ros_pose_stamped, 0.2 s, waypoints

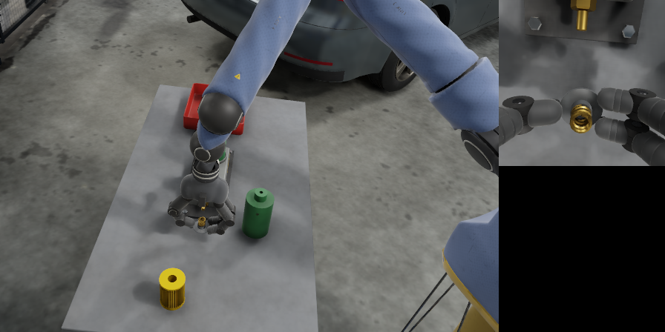R 644 -489 44, 1 0 -100, -90 43 -1, 30, tips 0 -29 159, 15 23 160, -15 24 160. Base. Camera 926 240 928, -36 -67 -65, -91 39 10
pose: {position: {x: 0.6436, y: -0.4890, z: 0.0435}, orientation: {x: -0.532, y: 0.847, z: -0.004, w: 0.003}}
gripper: {position: 0.0301}
thumb: {thumb_x: 0.0000, thumb_y: -0.0294, thumb_z: 0.1586}
index: {index_x: 0.0152, index_y: 0.0230, index_z: 0.1601}
middle: {middle_x: -0.0152, middle_y: 0.0235, middle_z: 0.1600}
base: {forward: 0.0000, left: 0.0000, turn_left: 0.000}

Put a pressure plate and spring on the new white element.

pose: {position: {x: 0.6363, y: -0.5060, z: 0.1407}, orientation: {x: -0.532, y: 0.847, z: -0.004, w: 0.001}}
gripper: {position: 0.0152}
thumb: {thumb_x: 0.0000, thumb_y: -0.0238, thumb_z: 0.1564}
index: {index_x: 0.0152, index_y: 0.0187, index_z: 0.1585}
middle: {middle_x: -0.0152, middle_y: 0.0192, middle_z: 0.1584}
base: {forward: 0.0000, left: 0.0000, turn_left: 0.001}
